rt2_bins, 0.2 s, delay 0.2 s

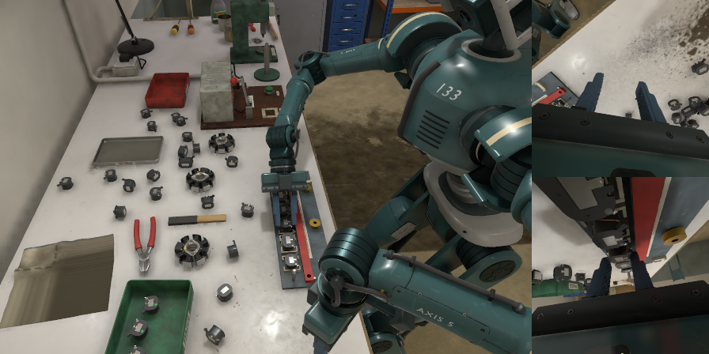R 405 20 840, 0 69 -72, -100 0 -1, 29. L 379 381 963, 0 0 -100, 71 70 0, 49. Base. Camera 504 659 1568, -6 -74 -67, -100 8 -1

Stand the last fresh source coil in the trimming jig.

0 128 128 128 128 128 128 255 128 128 128 128 128 128 141 128 128 128
